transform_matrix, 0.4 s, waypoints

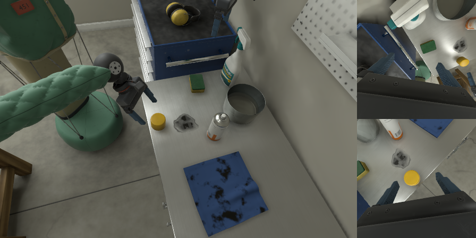R 750 -108 135, 55 9 -83, 17 -99 0, 96. L 837 295 291, 0 0 -100, 0 -100 0, 110. Camera 1006 -414 750, -20 47 -86, 87 48 6
right matrix: 0.822 0.166 0.545 0.750 0.139 -0.986 0.092 -0.108 0.553 0.000 -0.833 0.135; gripper: 0.096
left matrix: 1.000 0.001 -0.002 0.837 0.001 -1.000 0.001 0.295 -0.002 -0.001 -1.000 0.291; gripper: 0.110

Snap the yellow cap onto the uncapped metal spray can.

right matrix: 0.816 0.167 0.553 0.749 0.138 -0.986 0.094 -0.077 0.561 -0.001 -0.828 0.091
left matrix: 1.000 0.001 -0.001 0.837 0.001 -1.000 0.002 0.295 -0.001 -0.002 -1.000 0.291
